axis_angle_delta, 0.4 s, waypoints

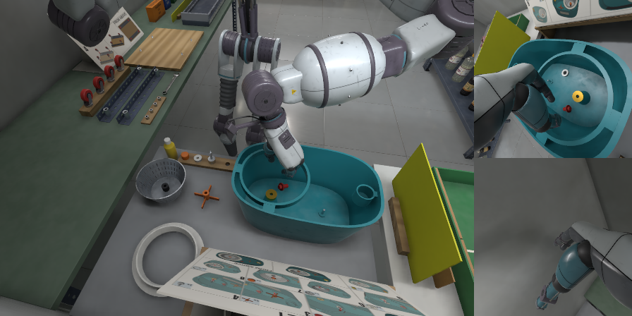R 727 -32 780, 68 60 -43, 70 -71 11, 119, tips 21 -14 152, 30 130 154, 6 130 155. L 521 318 165, -30 -14 -94, -35 -90 25, 18, tips 21 -31 153, 23 -85 155, 8 -54 93. Camera 973 386 749, -57 -26 -78, -38 92 -2

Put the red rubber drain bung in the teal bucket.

right position: 0.0 0.0 -0.1; thumb: 0.0 0.0 0.0
left position: -1.0 0.7 -10.7; rotation: 0.08 0.83 0.56 2.1; gripper: 1.8; thumb: 0.0 0.0 0.0; index: 0.0 0.1 0.0; middle: 0.0 0.0 0.0
